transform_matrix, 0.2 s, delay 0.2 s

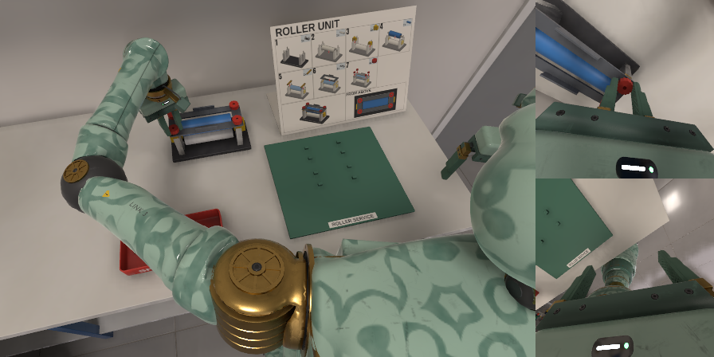R 350 -177 1067, 0 0 -100, -9 -100 0, 110. L 506 509 978, 0 -1 -100, -67 74 0, 24. Base. Camera -5 225 1584, 52 3 -85, 7 -100 0
right matrix: 0.996 -0.087 -0.005 0.350 -0.087 -0.996 0.004 -0.177 -0.005 -0.004 -1.000 1.067; gripper: 0.110
left matrix: -0.743 -0.670 -0.004 0.506 -0.670 0.743 -0.006 0.509 0.007 -0.002 -1.000 0.978; gripper: 0.024
base: 0.000 0.000 0.000

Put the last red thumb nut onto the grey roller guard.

left matrix: -0.993 0.117 -0.004 0.506 0.117 0.993 -0.004 0.509 0.003 -0.005 -1.000 0.976; gripper: 0.000
